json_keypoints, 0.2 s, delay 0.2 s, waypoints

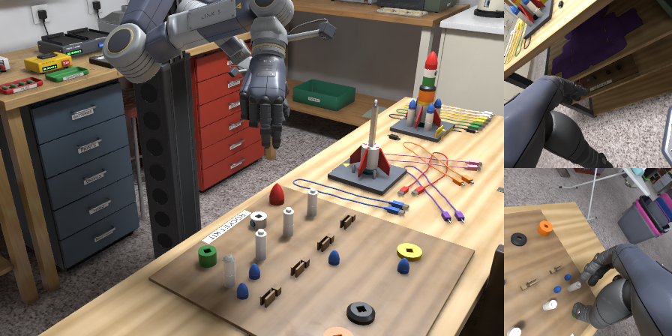R 428 -492 1068, 0 0 -100, 26 -96 -1, 32, tips 15 23 125, 23 70 126, 6 70 126, -10 40 66, -21 39 59. L 125 252 797, 0 1 -100, -100 0 0, 96, tips 15 12 123, 21 -106 124, 4 -106 125, -13 -107 122, -28 -104 102. Base. Camera 727 -1275 1428, -36 82 -45, 92 39 -1
{"right": {"points": [428.6, -492.6, 1188.3, 421.5, -466.9, 1068.4, 435.2, -517.1, 1068.1], "thumb": [14.7, 22.8, 124.7], "index": [23.2, 69.8, 125.5], "middle": [6.5, 69.9, 125.7], "ring": [-9.8, 40.2, 65.9], "little": [-21.4, 39.3, 59.2]}, "left": {"points": [124.9, 251.7, 917.3, 66.7, 252.6, 797.4, 182.7, 252.1, 797.2], "thumb": [15.1, 12.0, 123.1], "index": [21.1, -105.7, 124.2], "middle": [4.0, -106.2, 125.3], "ring": [-12.6, -106.9, 121.5], "little": [-28.2, -104.4, 102.2]}, "base": [0.0, 0.0, 0.000]}

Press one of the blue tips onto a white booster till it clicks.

{"right": {"points": [428.3, -490.3, 1189.1, 422.2, -464.7, 1069.2, 435.3, -514.9, 1069.0], "thumb": [14.8, 22.3, 124.7], "index": [23.1, 69.7, 125.5], "ring": [-9.8, 40.2, 66.1], "little": [-21.1, 39.2, 59.4]}, "left": {"points": [125.2, 253.9, 916.7, 66.9, 253.9, 796.9, 182.9, 254.0, 796.6]}, "base": [3.0, -50.5, 0.000]}
